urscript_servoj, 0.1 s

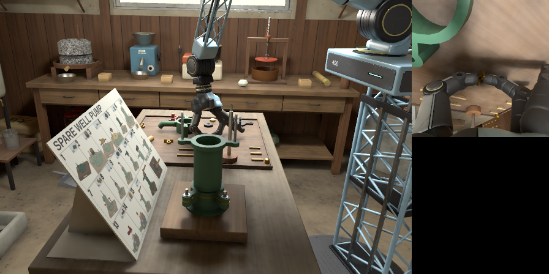R joints 10 57 -19 109 48 36 102, 571 -199 897, -10 23 -97, -98 -20 5, 8, tips 0 -16 158, 30 125 157, 0 15 161, -30 125 157. Torso joints 707. Base. Camera 859 985 1392, -21 -90 -37, -98 21 2
servoj([0.1767, 1.0010, -0.3393, 1.9082, 0.8401, 0.6343, 1.7754])
rq_move(242)
set_thumb([0.000, -0.016, 0.158])
set_index([0.030, 0.125, 0.157])
set_middle([0.000, 0.015, 0.161])
set_ring([-0.030, 0.125, 0.157])
set_torso([0.707])
set_base([0.000, 0.000, 0.0000])

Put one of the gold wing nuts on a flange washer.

rq_move(255)
set_thumb([0.000, -0.016, 0.157])
set_index([0.030, 0.124, 0.158])
set_middle([0.000, 0.011, 0.159])
set_ring([-0.030, 0.124, 0.158])
set_base([0.000, 0.000, 0.0001])
